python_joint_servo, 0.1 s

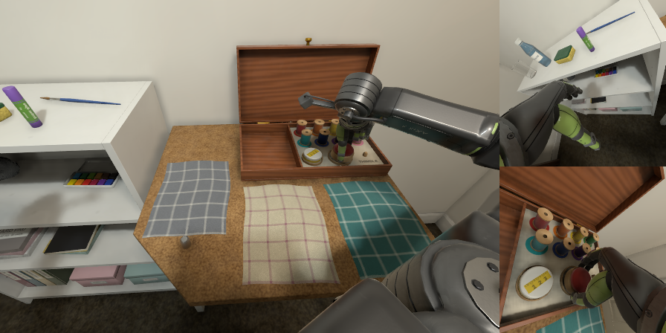R joints 93 91 -85 122 -124 102 -99, 356 -505 57, -11 -7 -99, 50 -86 1, 50, tips 15 12 124, 24 77 125, 6 77 125, -10 43 56, -22 41 51. L joints 91 53 -58 107 71 -98 47, 499 250 186, 0 0 -100, -100 0 0, 96, tips 15 12 123, 21 -106 124, 4 -106 125, -13 -107 122, -28 -104 102. Torso joints 234. Base. Head -31 43. Camera 91 -44 428, 62 -38 -68, -52 -85 0
right.servo_j([1.621, 1.596, -1.477, 2.122, -2.166, 1.779, -1.727])
right.gripper.move(0.050)
right.move_thumb(0.015, 0.012, 0.124)
right.move_index(0.024, 0.077, 0.125)
right.move_middle(0.006, 0.077, 0.125)
right.move_ring(-0.010, 0.043, 0.056)
right.move_little(-0.022, 0.041, 0.051)
left.servo_j([1.590, 0.932, -1.011, 1.870, 1.238, -1.704, 0.812])
left.gripper.move(0.096)
left.move_thumb(0.015, 0.012, 0.123)
left.move_index(0.021, -0.106, 0.124)
left.move_middle(0.004, -0.106, 0.125)
left.move_ring(-0.013, -0.107, 0.122)
left.move_little(-0.028, -0.104, 0.102)
torso.move(0.234)
base.move(0.000, 0.000, 0.000)
head.move(-0.547, 0.752)

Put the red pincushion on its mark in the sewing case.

right.servo_j([1.615, 1.597, -1.481, 2.119, -2.168, 1.769, -1.720])
right.gripper.move(0.035)
right.move_thumb(0.016, 0.031, 0.122)
right.move_index(0.023, 0.067, 0.124)
right.move_middle(0.006, 0.068, 0.123)
right.move_little(-0.021, 0.041, 0.052)
